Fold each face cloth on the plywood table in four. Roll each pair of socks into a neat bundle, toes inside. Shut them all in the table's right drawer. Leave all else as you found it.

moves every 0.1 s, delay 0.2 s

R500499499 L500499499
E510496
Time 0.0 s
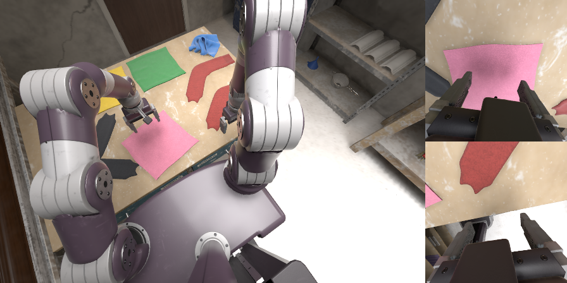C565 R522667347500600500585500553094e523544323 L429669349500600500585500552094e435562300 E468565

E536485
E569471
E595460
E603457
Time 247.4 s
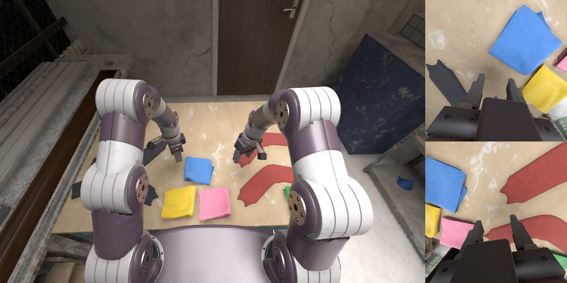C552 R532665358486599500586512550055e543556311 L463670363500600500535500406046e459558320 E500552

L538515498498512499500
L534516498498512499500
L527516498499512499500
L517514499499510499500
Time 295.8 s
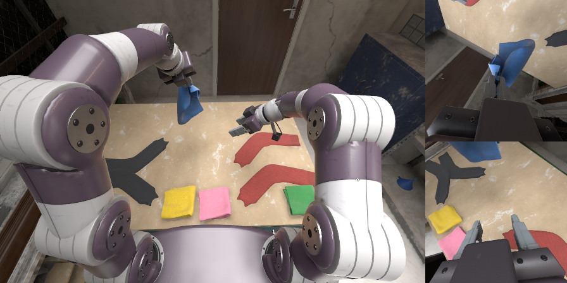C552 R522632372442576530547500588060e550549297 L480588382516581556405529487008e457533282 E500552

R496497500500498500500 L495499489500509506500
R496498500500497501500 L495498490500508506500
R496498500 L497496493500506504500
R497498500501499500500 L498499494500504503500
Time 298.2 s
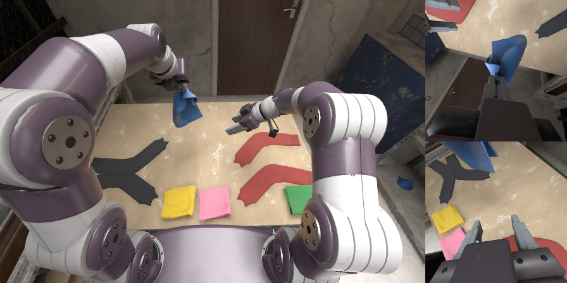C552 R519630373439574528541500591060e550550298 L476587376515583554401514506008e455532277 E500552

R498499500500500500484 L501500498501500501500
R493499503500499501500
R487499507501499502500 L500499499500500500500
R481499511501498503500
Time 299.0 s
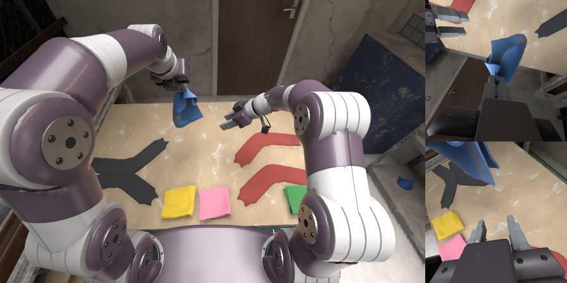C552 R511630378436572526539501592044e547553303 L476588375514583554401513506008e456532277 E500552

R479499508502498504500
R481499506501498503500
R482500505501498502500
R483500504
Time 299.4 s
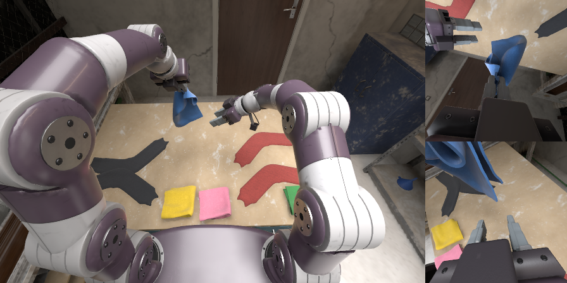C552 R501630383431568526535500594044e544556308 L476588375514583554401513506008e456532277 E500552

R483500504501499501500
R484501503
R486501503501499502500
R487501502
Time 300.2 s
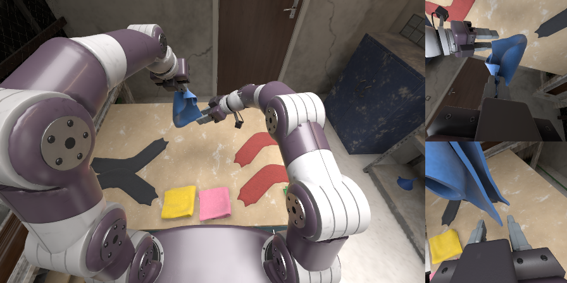C552 R487632386428565524532500595044e539561312 L476588375514583554401513506008e456532276 E500552

R500499499
hold
hold
hold
hold
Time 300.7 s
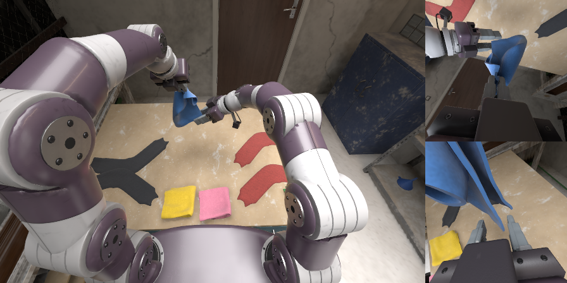C552 R486632387427564524531501595044e538561313 L476588375514583554401513506008e456532276 E500552

hold
R500499499501500500460
R500499499501500500460
R500499498500500500470
hold
R501499499
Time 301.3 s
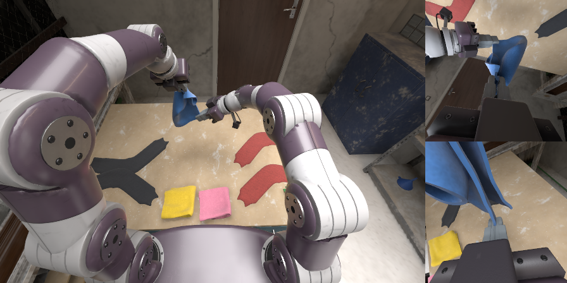C552 R486632387427564524531500595003e538561313 L476588375514583554401513506008e456532276 E500552

hold
hold
R500499499
hold
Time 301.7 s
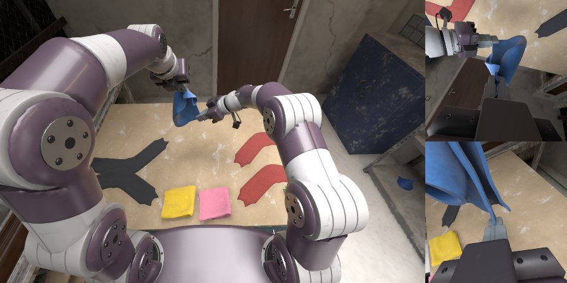C552 R486632387427564524531500595003e538561313 L476588375514583554401513506008e456532276 E500552

hold
hold
hold
R502493499500501500500 L498500499500499499500
R504487500500502499500 L496503499499498499500
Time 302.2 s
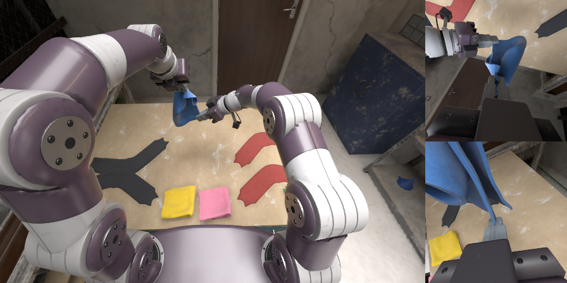C552 R486632387427564524531500595003e538561313 L476588375514583554401513506008e456532276 E500552

R506480501500503499500 L493505499498498498500
R507476502499503499500 L491508499498497498500
R508473502499504498500 L491510498498497498500
R508473502500504498500 L491510498498497498500
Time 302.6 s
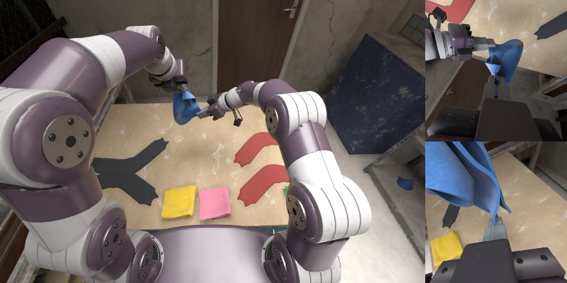C552 R487627387428565526534500594003e539558311 L475589376515584553401515503008e455532277 E500552

R508473502499504499500 L491509498498496497500
R508473502499503499500 L491508499498496497500
R508473502500504498500 L491508499497497498500
R508473502500504498500 L491508499497497498500
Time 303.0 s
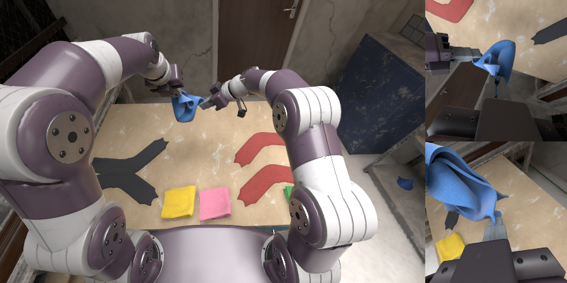C552 R491616388431567529539500592003e540553307 L471593375515585551402519497008e455532278 E500552

R508473502499504499500 L491509499498497497500
R508474502499504499500 L491508499498497497500
R507479502500503499500 L493506499499498498500
R505484501500502499500 L494504499499499498500
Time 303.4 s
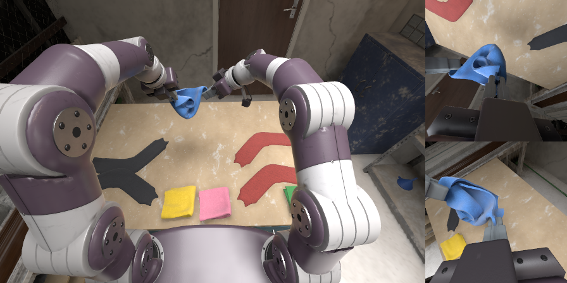C552 R495604390435569532545500589003e541549304 L467598376515586548403522491008e454533280 E500552

R502492500 L497502499
L499500498
R500498499
Re499491502 Le500511499
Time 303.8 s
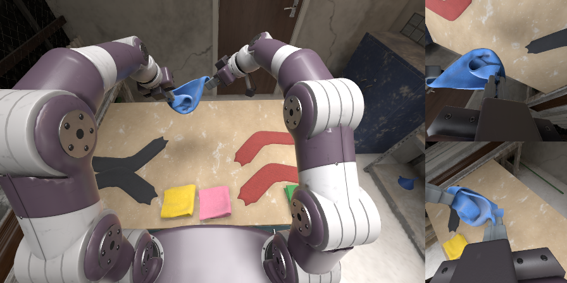C552 R497595391437570534547500588003e542546302 L464597376516587547404524487008e453535281 E500552

hold
hold
hold
hold
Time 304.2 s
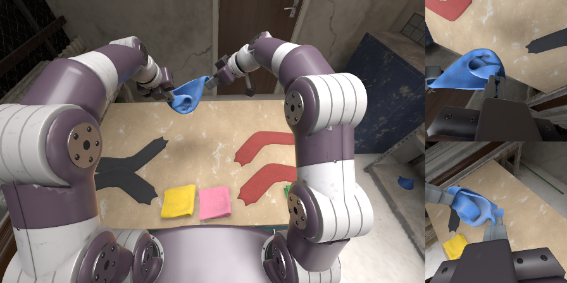C552 R497596391437570534547500588003e542545303 L464598376516587547404524488008e453539280 E500552

hold
hold
hold
hold
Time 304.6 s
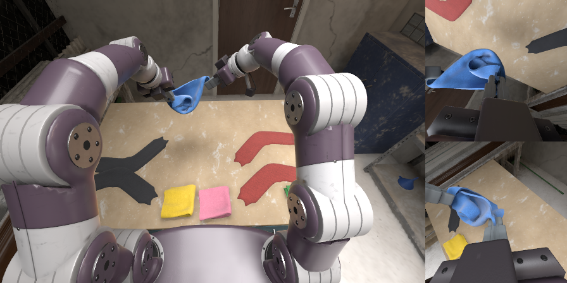C552 R497596391437570534547500588003e542545303 L464598376516587547404524488008e453539280 E500552

L500499499500500500540
L500499499500500500540
L500499499500500500535
hold
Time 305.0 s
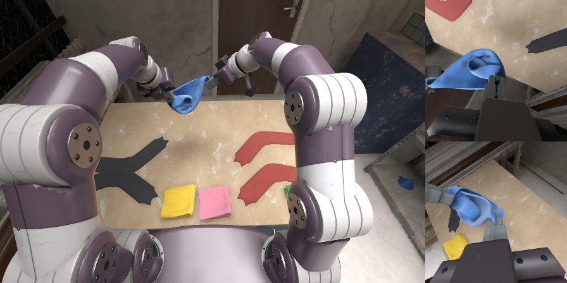C552 R497596391437570534547500588003e542545303 L464598376516587547404524488015e453539280 E500552

hold
hold
hold
hold
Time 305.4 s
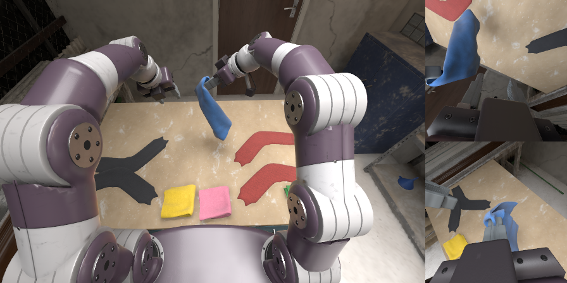C552 R497596391437570534547500588003e542545303 L464598376516587547404524488050e453539280 E500552

hold
hold
R500498499 L500499498
R500496500500502500500 L496499496499497499500
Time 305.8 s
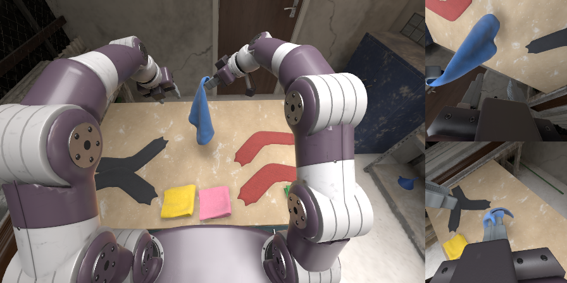C552 R497596391437570534547500588003e542545303 L464598376516587547404524488050e453539280 E500552

R500494501500503500500 L491499493498493497500
R501492502500504500500e500501500 L485499489498489495500e497494493
R501490503500506500500e499499498 L481500486497487493500e496492491
R500489503500506500500e498497497 L481500486497486493500e496493492
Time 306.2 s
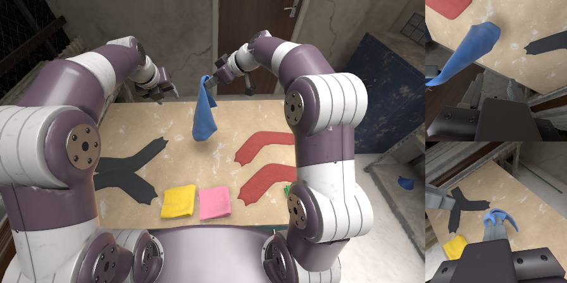C552 R496595391437570535549500587003e541544302 L462598374516587546405526483050e453539279 E500552

R500490503500506499500e499499499 L481501486496485493500e497492493
R500490504500506499500e499502499 L483502487496485493500e497493494
R500490503500506500500e499503499 L484502488496485493500e498495494
R500491503500507500500e499503498 L487502489496485493500e498495495
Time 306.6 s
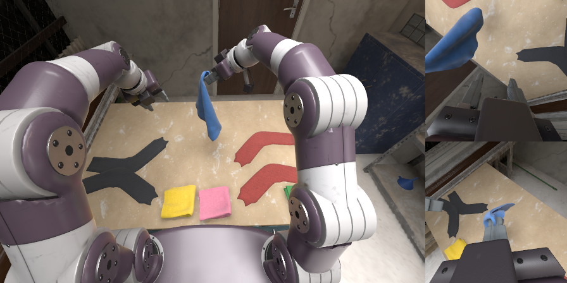C552 R497591393441570540556500583003e541545301 L454599369516588545414535462050e451536275 E500552

R501491503501507500500e499503498 L489502490496485493500e499495496
R501492502501506500500e499503498 L493502491497485493500e499495497
R500493502500505499500e499503498 L496502493497485493500e500496498
R500494502500504499500 L499502495497485494500
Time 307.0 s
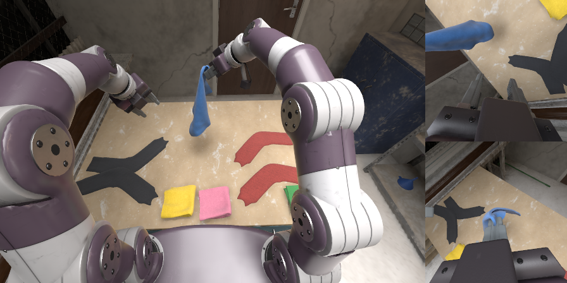C552 R497588395445570545564500577003e540546300 L448600365515588544429541442050e451534272 E500552

R500495502500504500500 L500503495497484494500
R500494502500503500500 L500503495498484494500
R500494501500503500500 L500504495498485494500
R500494501500503500500 L500504496498485494500
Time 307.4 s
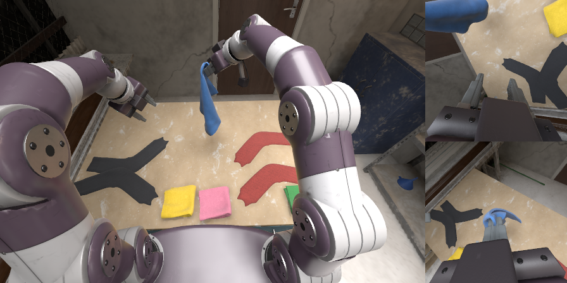C552 R497586396449571549569500572003e539547300 L447602362514589544450544426050e451533271 E500552

R500494502500503500500 L500505496498484493500
R499494502500503500500 L501506496498484493500
R499495501501503501500 L501506496498485494500
R499495501501503500500 L501506496498485494500
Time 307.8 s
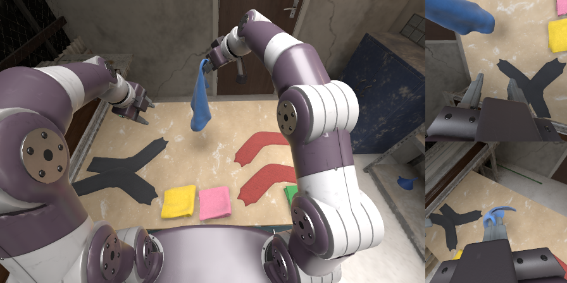C552 R496583398451571550572500570003e539546300 L447604361512589544474546415050e451533270 E500552

R500495501500503500500 L501507496498485494500
R500495501500503500500 L501508496498485494500
R499496501500503500500 L501508496498484494500
R499496501500503500500 L501508497498484494500
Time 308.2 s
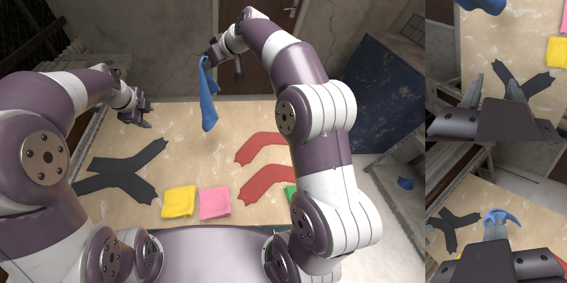C552 R496582399453571553575500566003e538546300 L447607360510589544498545410050e451533270 E500552

R500496500500503500500 L502509497498485493500
R500496500500503500500 L502510497498485493500
R499496501500503500500 L502510497498484494500
R499497501501503500500 L502510497498484494500
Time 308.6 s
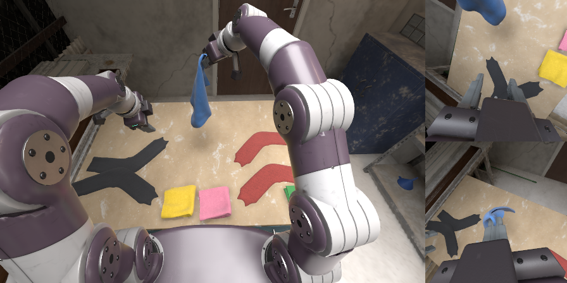C552 R495580399456571555578500563003e537546301 L447612359509590543524540412050e451533270 E500552

R499498500501503500500 L503510497498485494500
R499498500500503500500 L503511498498485494500
R500497500500503500500 L503510498498485494500
R500499500 L503508498498488495500
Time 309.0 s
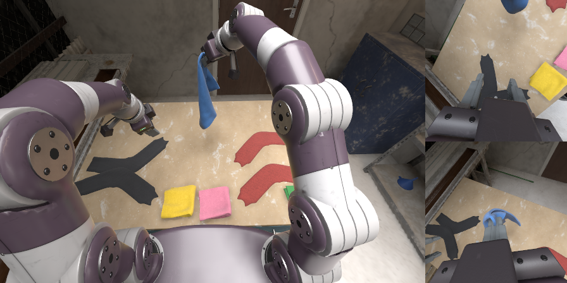C552 R495579400458571557580500560003e536546300 L448616358507590542548534419050e451534272 E500552

R500499499500502500500 L503506498499492496500
R500499499 L502503499500496498500
hold
hold
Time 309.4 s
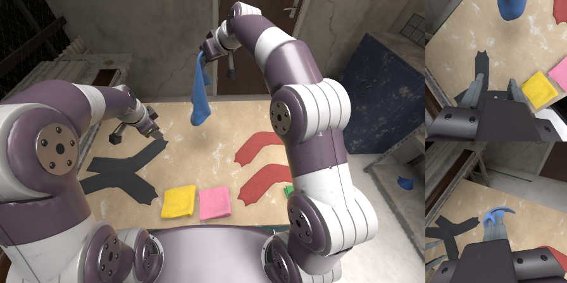C552 R494579401460571558582500557003e536546300 L449621358506591541565528429050e451534274 E500552

hold
hold
hold
L501500499
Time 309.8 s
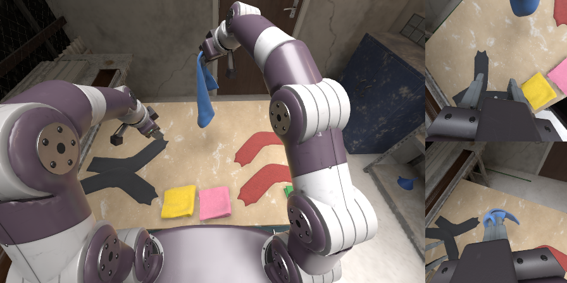C552 R494579401460571558582500557003e536546300 L449621358506591541566527430050e451534274 E500552

hold
hold
hold
hold
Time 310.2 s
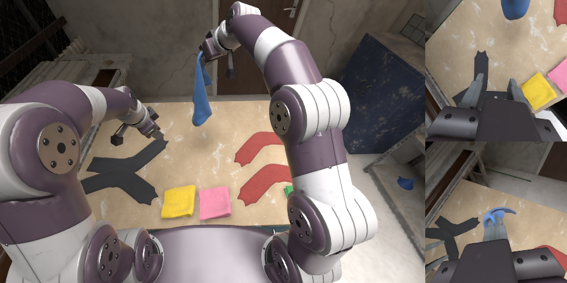C552 R494579401460571558582500557003e536546300 L449621358506591541565528430050e451534274 E500552

hold
hold
R501499499
hold
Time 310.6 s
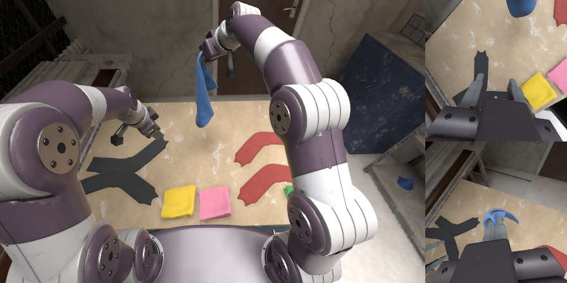C552 R494579401460571558582500557003e536546300 L449621358506591541565528430050e451534274 E500552

hold
hold
hold
hold
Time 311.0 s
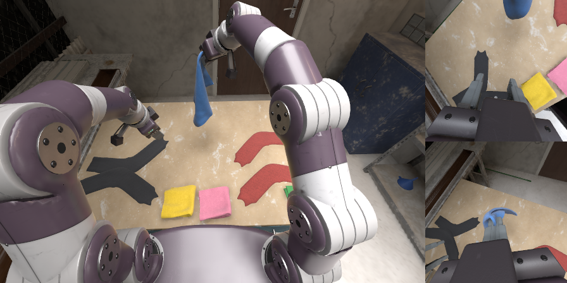C552 R494579401460571558582500557003e536546301 L449621358506591541565528430050e451534274 E500552

hold
hold
hold
hold
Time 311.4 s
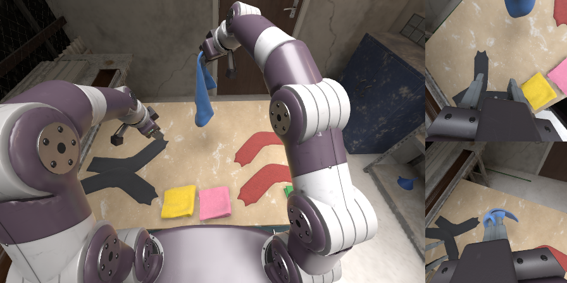C552 R494579401460571558582500557003e536546301 L449621358506591541565528430050e451534274 E500552

hold
hold
hold
hold
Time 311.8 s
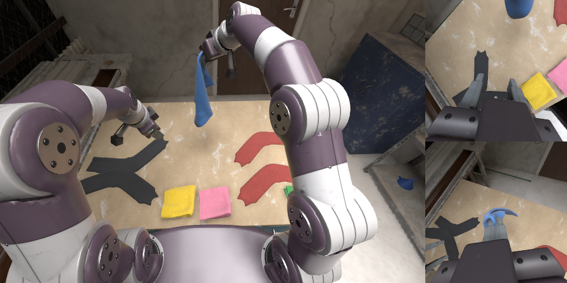C552 R494579401460571558582500557003e536546301 L449621358506591541565528430050e451534274 E500552

hold
hold
hold
hold
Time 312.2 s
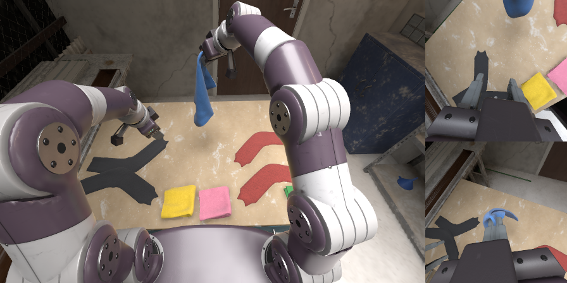C552 R494579401460571558582500557003e536546301 L449621358506591541565528430050e451534274 E500552

hold
hold
hold
hold
